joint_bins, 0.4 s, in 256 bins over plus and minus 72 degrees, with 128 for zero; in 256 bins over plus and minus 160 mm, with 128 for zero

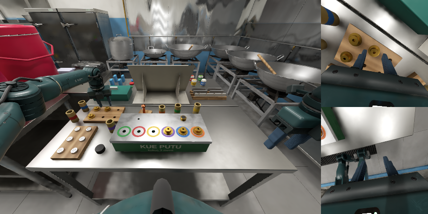R joints 109 86 -86 131 -74 106 -133, 296 -341 195, -1 0 -100, 0 -100 0, 50. L joints 93 28 -111 37 -76 75 -153, 653 355 66, 12 4 -99, 34 -94 0, 44. Torso joints 307. Base. Head 1 38. Camera 116 1 468, 79 1 -62, 1 -100 0

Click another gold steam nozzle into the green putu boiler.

128 128 128 128 128 128 128 116 124 127 128 126 128 125 127 84 128 128 128 128 128 128
